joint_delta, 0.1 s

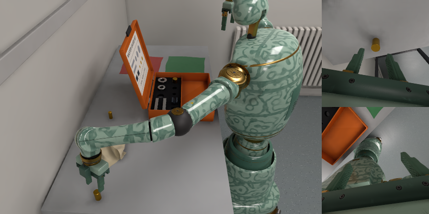R joints 140 47 -69 123 -96 143 -145, 294 -187 367, 0 0 -100, 0 -100 0, 110. L joints 113 85 -105 46 -123 99 -158, 359 785 85, -1 14 -99, -100 -1 1, 49. Torso joints 225. Base. Camera -151 1086 861, 45 -64 -62, -83 -56 -2

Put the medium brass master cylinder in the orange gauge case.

L494498499497508493502500 B500500500
